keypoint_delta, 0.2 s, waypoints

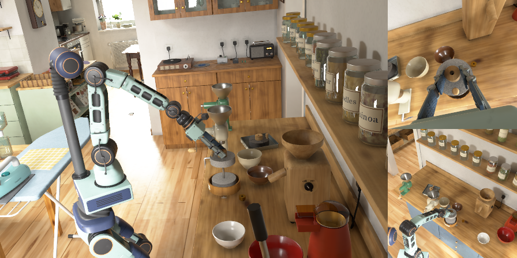R 46 740 1532, 67 74 -6, -9 0 -100, 41. Base. Camera 929, -4 38 93, 99 10 0

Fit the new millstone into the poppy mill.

R497511507499500491501500511 B500500500
